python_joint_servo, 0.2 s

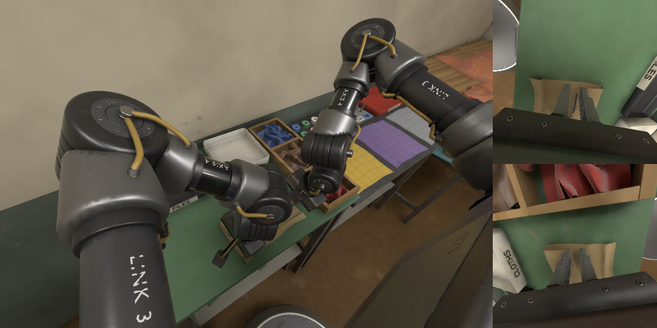R joints 101 17 -130 137 -64 -35 114, 406 -193 29, 32 -1 -95, -95 -3 -32, 17. L joints 100 -8 -120 120 -69 -22 129, 408 23 30, 32 0 -95, 95 3 32, 17. Torso joints 756. Base. Camera 198 175 615, 52 -43 -74, -60 -80 5
right.servo_j([1.770, 0.289, -2.273, 2.397, -1.122, -0.605, 1.985])
right.gripper.move(0.017)
left.servo_j([1.742, -0.145, -2.091, 2.100, -1.203, -0.377, 2.243])
left.gripper.move(0.017)
torso.move(0.756)
base.move(0.000, 0.000, 0.000)

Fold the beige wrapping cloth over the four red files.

right.servo_j([1.782, 0.332, -2.242, 2.386, -1.088, -0.493, 1.914])
left.servo_j([1.740, -0.110, -2.056, 2.091, -1.177, -0.290, 2.188])
left.gripper.move(0.018)
